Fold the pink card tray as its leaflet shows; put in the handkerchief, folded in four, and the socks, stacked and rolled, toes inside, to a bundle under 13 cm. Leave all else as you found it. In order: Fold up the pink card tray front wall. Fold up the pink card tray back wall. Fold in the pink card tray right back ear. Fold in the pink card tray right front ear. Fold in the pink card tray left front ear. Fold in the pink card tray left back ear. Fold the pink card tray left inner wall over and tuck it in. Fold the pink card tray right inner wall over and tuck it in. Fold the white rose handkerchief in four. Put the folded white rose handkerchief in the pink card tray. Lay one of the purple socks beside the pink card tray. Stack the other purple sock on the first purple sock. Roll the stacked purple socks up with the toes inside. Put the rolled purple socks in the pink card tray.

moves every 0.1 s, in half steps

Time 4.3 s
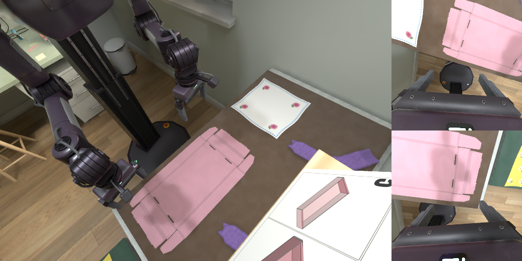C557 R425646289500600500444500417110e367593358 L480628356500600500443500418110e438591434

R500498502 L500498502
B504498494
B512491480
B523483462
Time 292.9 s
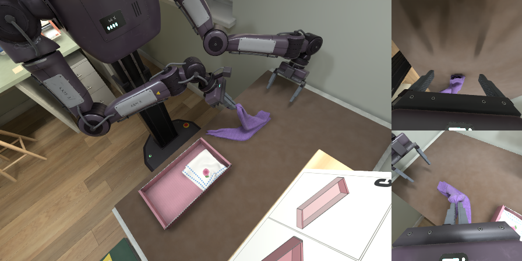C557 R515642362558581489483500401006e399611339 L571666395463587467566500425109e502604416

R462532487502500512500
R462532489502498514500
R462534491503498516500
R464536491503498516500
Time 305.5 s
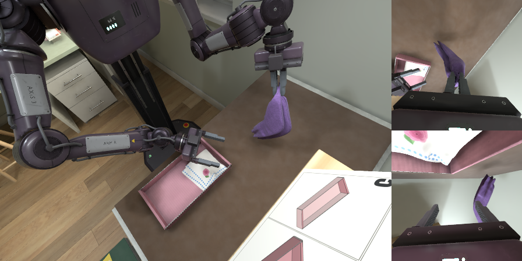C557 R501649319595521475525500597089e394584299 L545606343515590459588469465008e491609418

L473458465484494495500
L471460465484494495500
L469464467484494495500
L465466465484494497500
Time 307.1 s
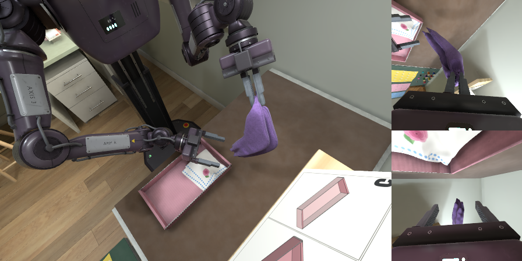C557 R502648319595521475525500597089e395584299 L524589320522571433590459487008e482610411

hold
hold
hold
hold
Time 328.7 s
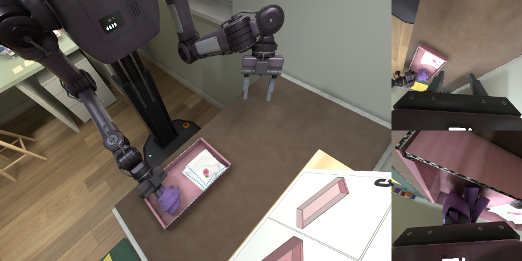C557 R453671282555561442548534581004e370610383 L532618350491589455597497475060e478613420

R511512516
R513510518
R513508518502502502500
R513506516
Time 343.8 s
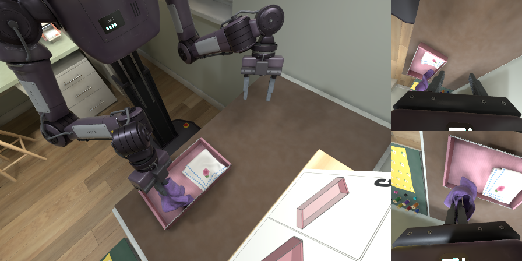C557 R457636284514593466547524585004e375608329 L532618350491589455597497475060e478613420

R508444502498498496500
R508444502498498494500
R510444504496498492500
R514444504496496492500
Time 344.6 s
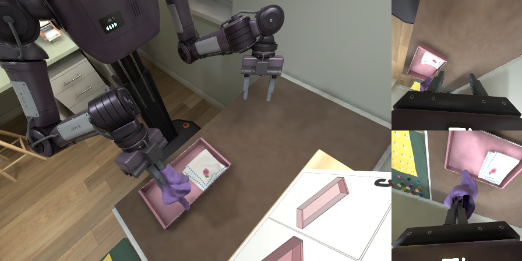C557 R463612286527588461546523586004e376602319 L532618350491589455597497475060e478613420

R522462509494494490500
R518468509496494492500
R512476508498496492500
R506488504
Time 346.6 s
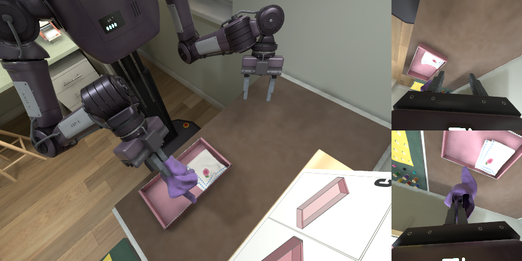C557 R468604287535585460544523587004e379602318 L532618350491589455597497475060e478613420

hold
hold
hold
hold
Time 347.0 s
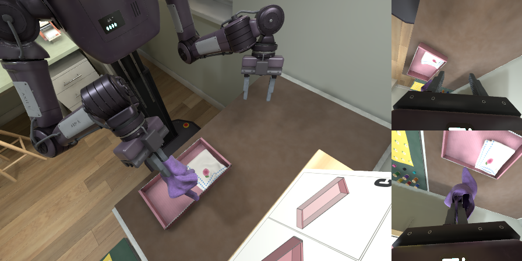C557 R468604287535585460544523587004e379602318 L532618350491589455597497475060e478613420

hold
hold
hold
hold
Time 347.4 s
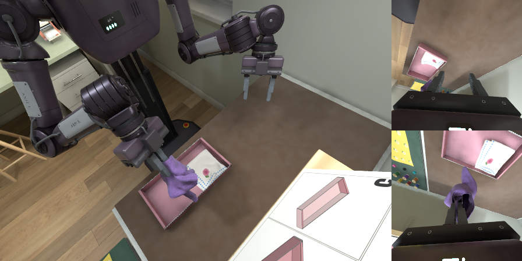C557 R468604287535585460544523587004e379602318 L532618350491589455597497475060e478613420

hold
hold
hold
R504498504498496502500 L510504506502500498500
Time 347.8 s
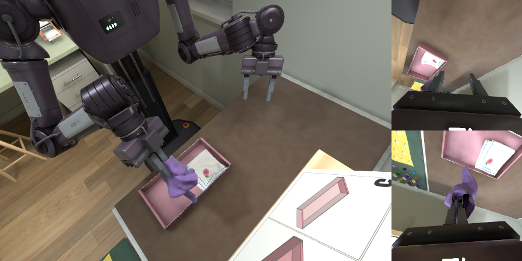C557 R468604287535585460544523587004e379602318 L532618350491589455597497475060e478613420

R510498506496490502500 L520510513504502498504
R516498509494486504500 L529516519504502496500
R518498509494482506500 L537520523504502496507
R522498509492480506500 L543522527506504496500
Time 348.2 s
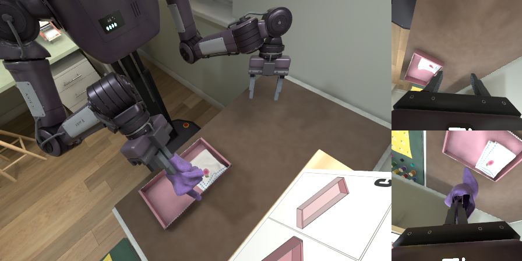C557 R472604289537584461532528590004e382603319 L540623354492591458596496474067e480612420

R526498513492476506500 L549526532508504496503
R530498515490472506500 L551528536508504496500
R532498515488470508500 L547528538508506498504
R532498515486468508500 L545528540506506498500
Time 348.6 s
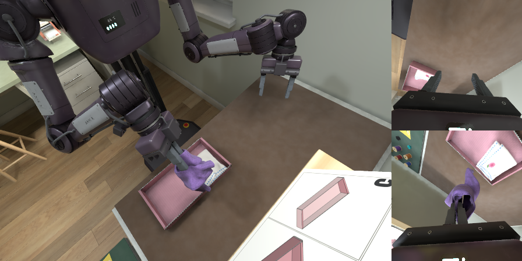C557 R478604291540583462513536592004e387605322 L550628361492593464595496470074e484611419

R533498517486468508500 L543528539506506498503
R531498517486468508500 L541530541506506498500
R531496517486468508500 L541530543504508500504
R531498517486468508500 L537532543504508502500
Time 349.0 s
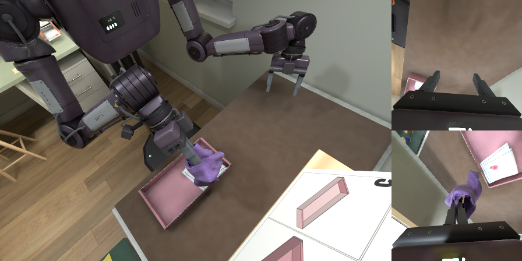C557 R487604295545582463485547587004e392607327 L561636371490594468593497464081e488610419

R529498517488472508500 L531530539502508502500
R516498511494484504500e517510525 L517516525
R504498504498494500500e507512530 L504504508
Re501512532
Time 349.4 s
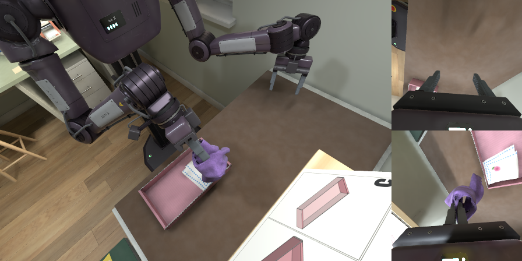C557 R490604296546581465474550583004e395609332 L564640376489594469592498461081e490610418

Re501512530
R496498500e503510528
R502498502498496500500e507508524 L502502504502500500504
R514498510492484504500e513506520 L513516522502504502500
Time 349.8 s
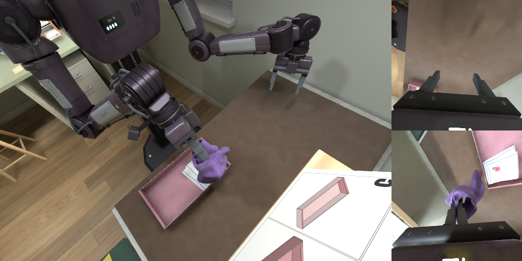C557 R491604297547581465472551581004e395611337 L565641376488595470592499461081e490610418

R525498517488474506500 L523530539500510504500
R529498519486470508500 L525536543498512504500
R529498521484468507500 L521540543496512504500
R527498523484468507500 L517542543494514506500
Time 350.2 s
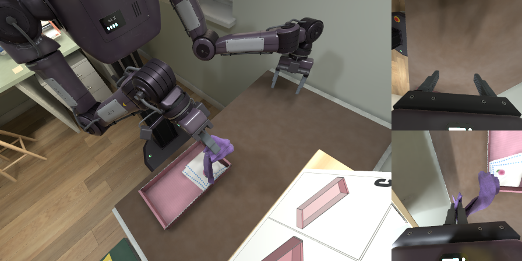C557 R497604300549580467454557568004e399612340 L570648385483594469588501453085e493608417

R527498523486470506500 L511542540492516506500
R525498523486470506500 L505540534490514506500
R525498523484470505500 L501534524490512504500
R525498523484470507500 L499528516492510502500
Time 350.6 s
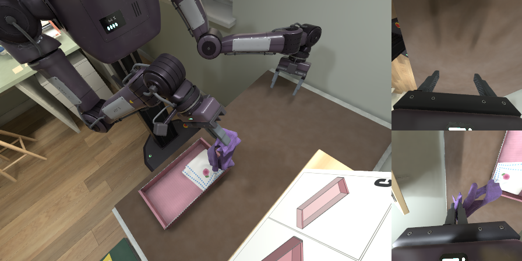C557 R505604306553579469435561545004e402612342 L572658393474590464582501443085e497606416

R523498525484468507500 L496522512492508502500
R523498527484468505500
R523500527484470505500 L498500502498502500500
R523498527482470505500
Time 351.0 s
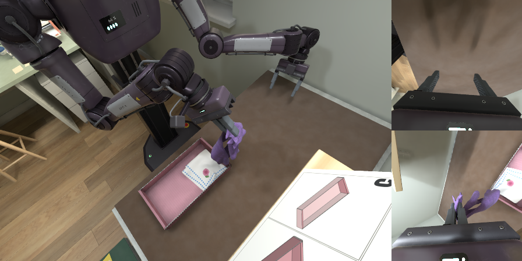C557 R511604312556578472424562520004e406611344 L572661394472588462580500440085e498606415

R523498527482470505500
R521498527484470505500
R521498527484470505500
R521498527482470503500
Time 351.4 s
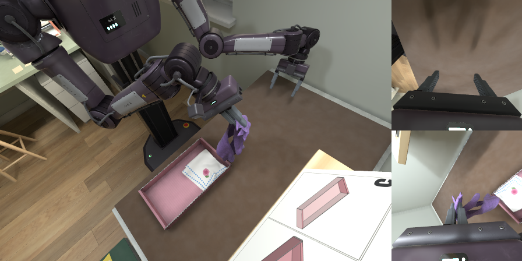C557 R516604318559577475420559493004e408611345 L572661394472588462580500440085e498606415

R521500529482470503500
R521500529482470505500
R521498529482470505500
R521498529482472503500 L496498500
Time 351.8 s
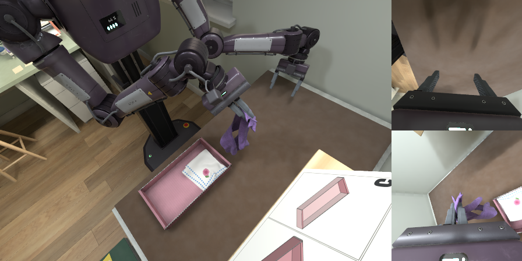C557 R522604324561576478422553467004e411610346 L572661394472588462580500440085e498606415

R523500531482472503500
R523500531480470503500
R521498531480470503500
R521500531482470503500
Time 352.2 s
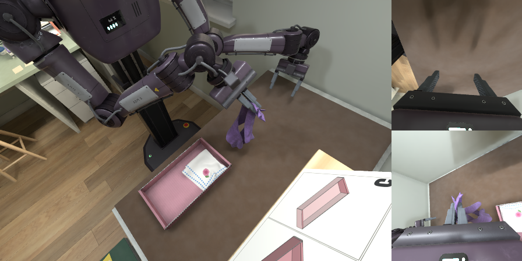C557 R528605331563575480431544442004e414609345 L572661394472588462580500440085e498606415

R523500533482470503500
R525498535482472503500
R525500535482472503500
R525500535480470503500
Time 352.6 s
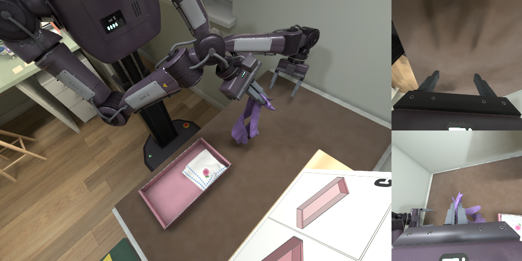C557 R534605339565574484445532423004e418607344 L572661394472588462580500440085e498606415

R525500539480470503500
R525502541482470503500
R527502541482470503500e532478491
R527502543482470503500e535474483
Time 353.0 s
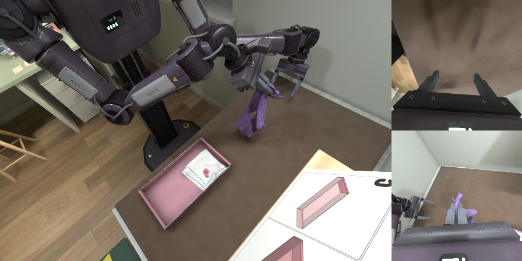C557 R541606348566574488464517408004e423603343 L572661394472588462580500440085e498606415

R527504545482470503500e535472485
R526504549482470503500e534472487
R524504549484470501500e534472491
R522506547486472502500e532472491
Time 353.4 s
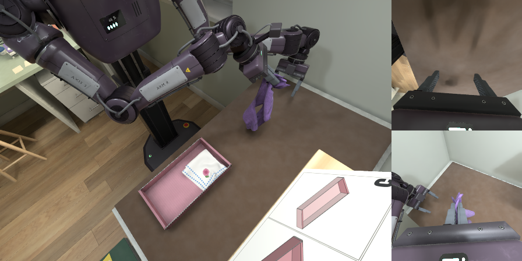C557 R547607359567574493486504401004e431597339 L572661394472588462580500440085e498606415

R519504543486476502500e530470489
R515504535488482500500e526474491
R513504530492484500500e524476493
R509502524494488500500e522476495
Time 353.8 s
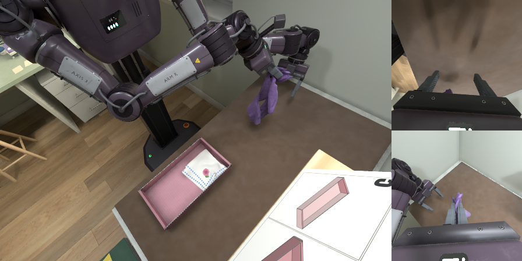C557 R551609366567574496499496400004e436592337 L572661394472588462580500440085e498606415

R505500518494492500500e516480497
Re510488498
R498498502500498500500
hold
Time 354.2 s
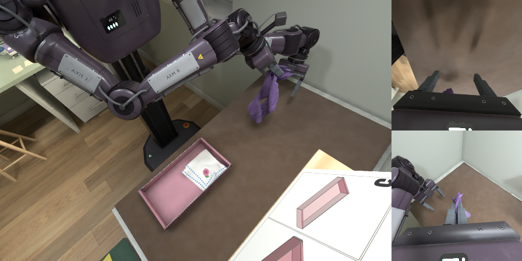C557 R552609368567574497502494400004e438590337 L572661394472588462580500440085e498606415

R496498500
hold
hold
R496498498
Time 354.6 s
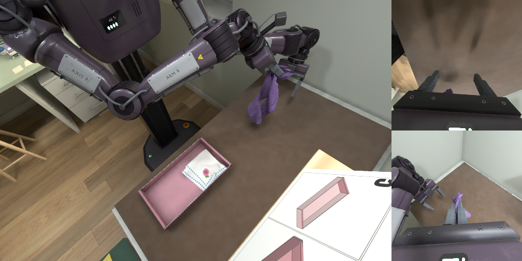C557 R552609368567574497502494400004e438590337 L572661394472588462580500440085e498606415

R494498498
hold
hold
hold
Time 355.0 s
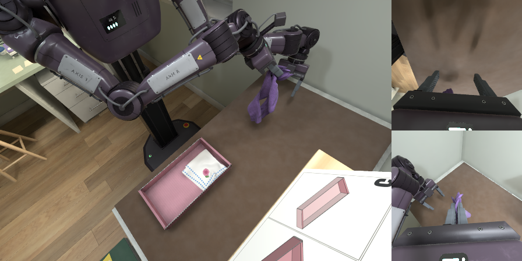C557 R552609368567574497502494400004e438590337 L572661394472588462580500440085e498606415

hold
hold
hold
hold
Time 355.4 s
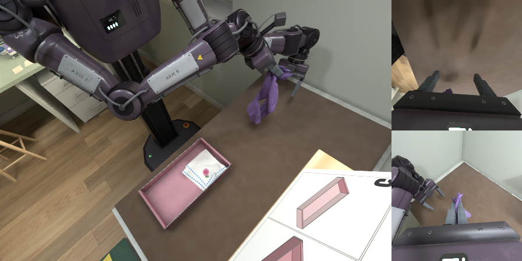C557 R552609368567574497502494400004e438590337 L572661394472588462580500440085e498606415

hold
hold
hold
hold
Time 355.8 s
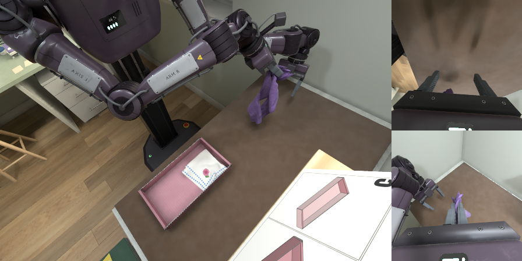C557 R552609368567574497502494400004e438590337 L572661394472588462580500440085e498606415

hold
hold
hold
hold
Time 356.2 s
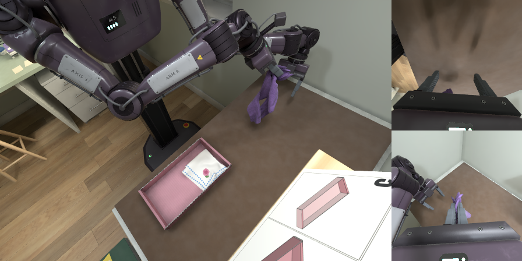C557 R552609368567574497502494400004e438590337 L572661394472588462580500440085e498606415

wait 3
R496496500
R496494496500500496500
R496494492500500492500
R496492488500502490500
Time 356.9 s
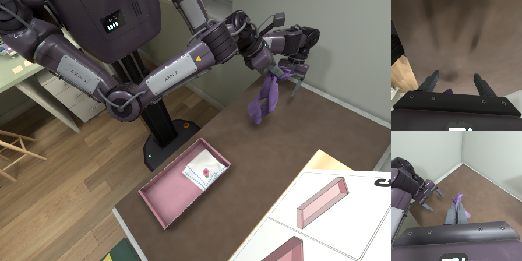C557 R552609367569572497502494400004e436590335 L572661394472588462580500440085e498606415

R495490484500504488500
R495488482501502484500
R495488478499502482500
R493486474499504478500
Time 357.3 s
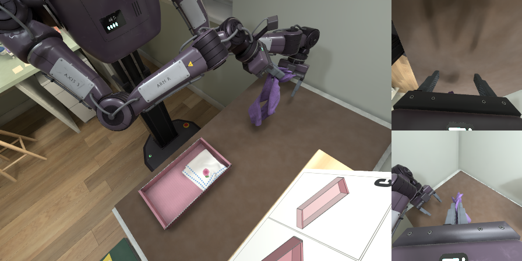C557 R552606363576564495499494400004e432590327 L572661394472588462580500440085e498606415

R493484472501504476500
R491482470501504476500
R491482470501504476500
R491482468499504476500
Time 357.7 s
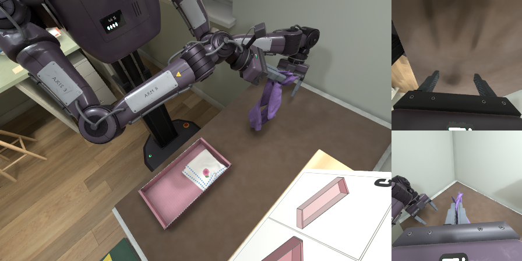C557 R550604357585551493495495400004e425588317 L572661394472588462580500440085e498606415

R489484468499504476500
R487484468499504476500
R487484468499504476500
R487482466499504474500e479488475
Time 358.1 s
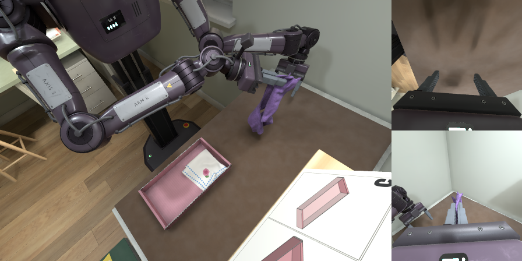C557 R549600349593535490491496401004e418586309 L572661394472588462580500440085e498606415

R487482466499502474500e481490479
R487482466499502476500e480496485
R485482465499504476500e482502491
R483482465499504476500e482504493
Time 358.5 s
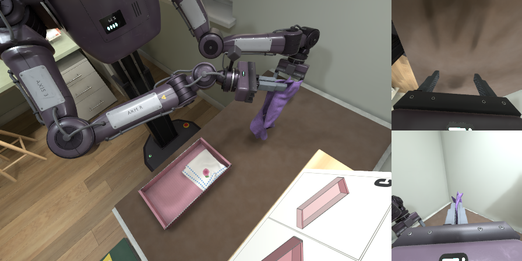C557 R546596341598515487487497401004e413584305 L572661394472588462580500440085e498606415

R483484463499504476500e482504495
R481482463499504476500
R481482463497504476500
R483484467497502478500
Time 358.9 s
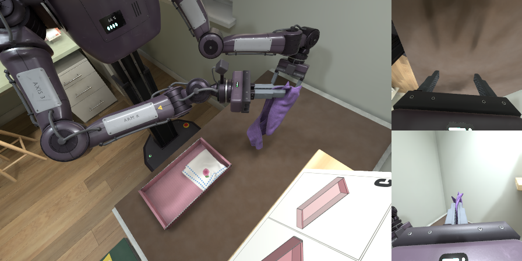C557 R543592332599496484484498401004e409586304 L572661394472588462580500440085e498606415

R483486469499502480500
R485488473499502482500
R487488480498502486500
R489490484498502488500
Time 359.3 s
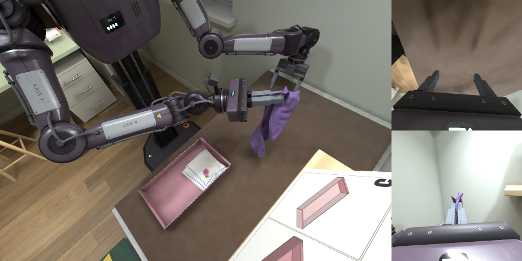C557 R540590327597484483483499401004e406587305 L572661394472588462580500440085e498606415

R490492488498502490500
R492496494
hold
hold
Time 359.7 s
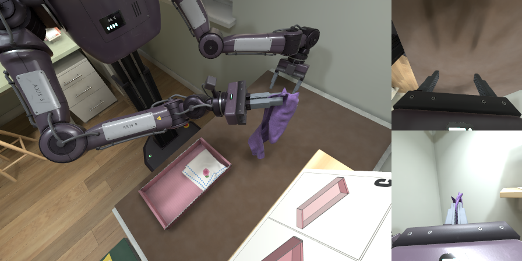C557 R539589325596479482482499402004e406588305 L572661394472588462580500440085e498606415

hold
R498498500
hold
hold
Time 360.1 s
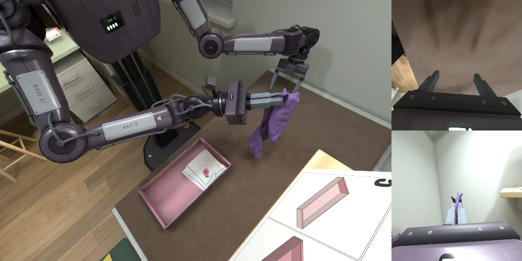C557 R539589325596479482482499402004e406588305 L572661394472588462580500440085e498606415

R496498500
hold
hold
hold
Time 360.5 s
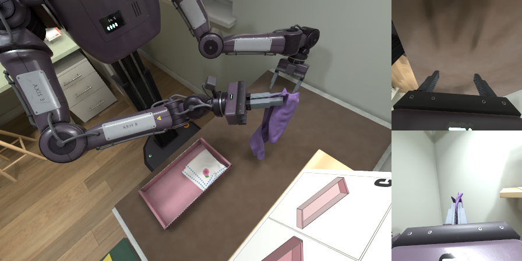C557 R539589325596479482482499402004e406588305 L572661394472588462580500440085e498606415

hold
hold
hold
hold
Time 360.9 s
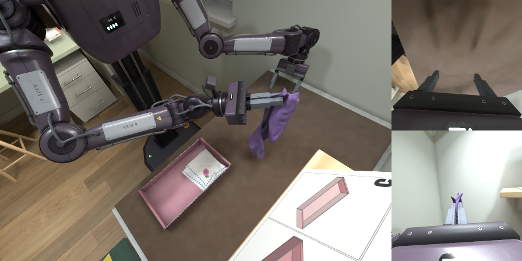C557 R539589325596479482482499402004e406588305 L572661394472588462580500440085e498606415

hold
hold
hold
hold
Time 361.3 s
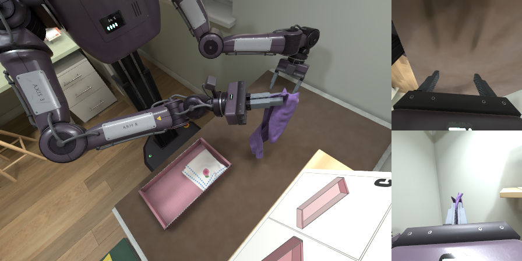C557 R539589325596479482482499402004e406588305 L572661394472588462580500440085e498606415

hold
hold
hold
hold
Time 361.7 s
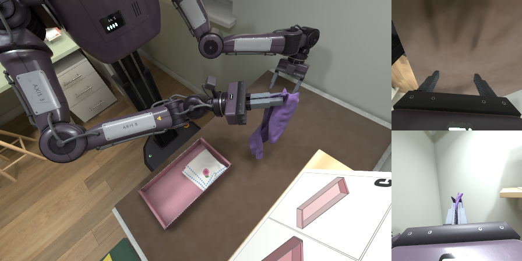C557 R539589325596479482482499402004e406588305 L572661394472588462580500440085e498606415

hold
hold
hold
hold
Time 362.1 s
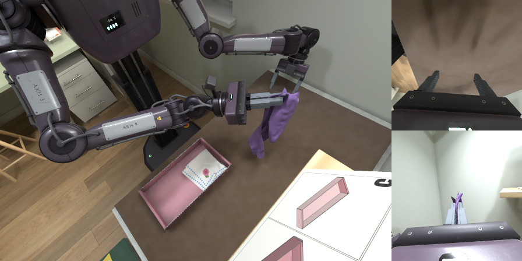C557 R539589325596479482482499402004e406588305 L572661394472588462580500440085e498606415

hold
hold
hold
hold
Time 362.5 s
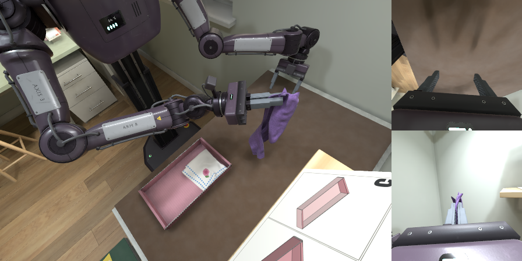C557 R539589325596479482482499402004e406588305 L572661394472588462580500440085e498606415

hold
hold
hold
hold
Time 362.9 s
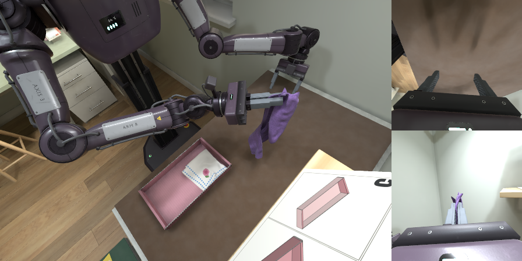C557 R539589325596479482482499402004e406588305 L572661394472588462580500440085e498606415

R494498500500498500500 L500496502506502498505
R492496500500496500500 L502496506512502494500
R488496500500494500500 L504496506518504491500
R484496499500492500500 L504496506520506489500
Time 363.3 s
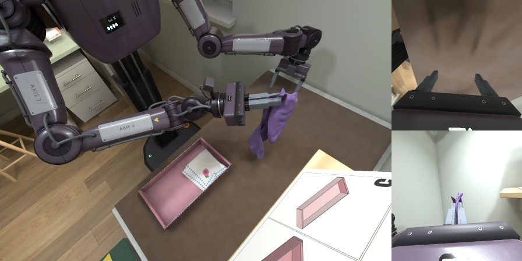C557 R538589325597480486485499401004e404587304 L573660395476593473579502438090e498607417

R482494499500490500500e487480482 L506496504524506487500
R482494499500488502500 L506496502527508485500
R482494499500486502500 L506496498527510481500
R478494499500486500500 L504498496525510479500
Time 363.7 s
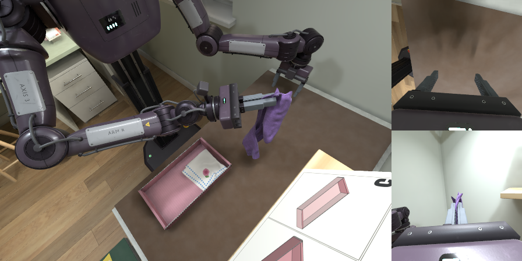C557 R534588324598481495495500400004e400583299 L575660395487599494575506434090e497608423

R476492499500484500500 L502500492523512479500
R476494499500484502500 L502500488523514479500
R478494497500486502500 L502500486521514477500
R478492497500486500500 L502500486519516477500
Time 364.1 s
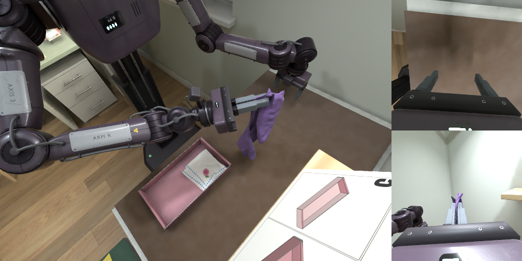C557 R529587324598482506506500400004e394578296 L576661392505599511568505427090e497609430

R478492499500484500500 L501502484517518477500
R476494501500484502500 L501500480515518476500
R476494499500484502500 L501500478513520476500
R476494499500484500500 L501500476511522474500
